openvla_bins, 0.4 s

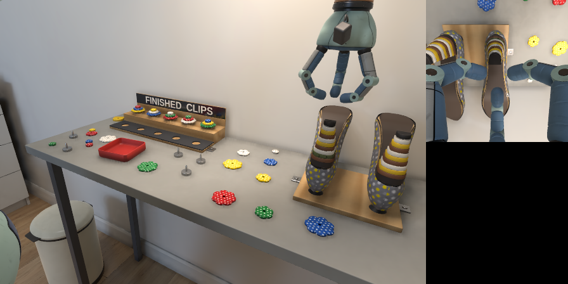R 227 -80 486, -2 92 39, -51 -35 79, 29, tips 0 -23 132, 19 12 132, -19 12 132. Base. Camera 1136, 2 -92 -40

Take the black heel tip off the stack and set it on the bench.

128 149 133 128 128 128 56 128 127 128 128 128 128 128 128 128 128 128 128
